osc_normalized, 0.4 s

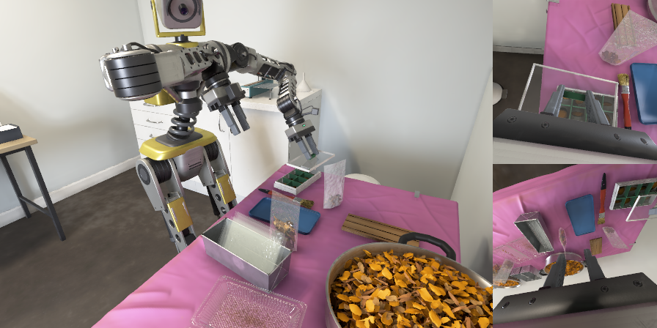R 323 -46 278, 50 6 -86, -13 99 0, 35. L 374 275 105, 57 -2 -82, -3 -100 0, 39. Base. Camera 845 -591 520, -62 66 -42, 74 67 -4

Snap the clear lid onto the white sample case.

[0.000, 0.000, 0.000, 0.000, 0.000, 0.000, 0.37, -0.127, -0.267, -0.228, 0.000, -0.004, 0.061, 1.00, 0.000, 0.000, 0.000]
